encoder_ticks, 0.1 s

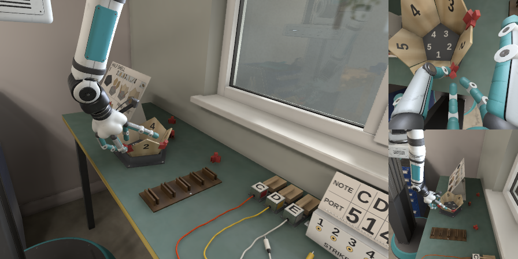R joints 54 73 128 129 40 -45, 314 -134 109, 45 23 -86, -68 -53 -50, 28, tips 0 -22 146, 112 -36 129, 13 18 147, -13 17 146, -113 -37 129. Torso joints 986. Base. Camera 50 -834 486, 58 71 -40, 79 -60 7
2661,2884,3509,3511,2500,1538,28,0,-22,146,112,-36,129,13,18,147,-13,17,146,-113,-37,129,986,0,0,2048

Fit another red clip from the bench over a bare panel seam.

2643,2818,3541,3430,2480,1576,28,0,-22,146,113,-36,130,12,17,147,-13,18,146,-112,-36,130,986,0,0,2048
